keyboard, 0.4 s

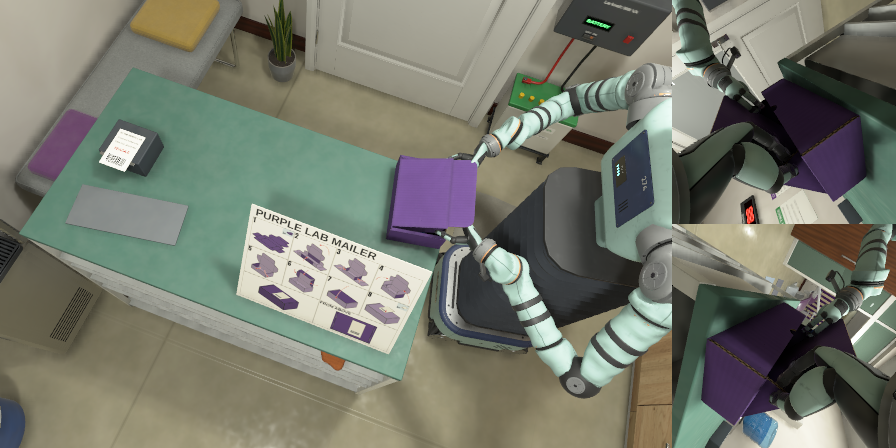R 391 1124 652, -95 29 16, -17 -1 -99, 0, tips 13 32 103, 17 42 102, 3 42 101. L 358 1126 455, -95 28 16, -17 1 -99, 0, tips 15 -35 102, 17 -45 104, 3 -43 101. Base. Camera 2101, 7 92 38, 100 -8 0

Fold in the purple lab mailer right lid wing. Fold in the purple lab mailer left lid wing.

R> r2 w3 l1 thumb -1 -20 7 index 0 15 7 middle 1 4 1 L> a1 r2 s2 l1 thumb 2 21 10 index 1 -16 8 middle 0 -3 1
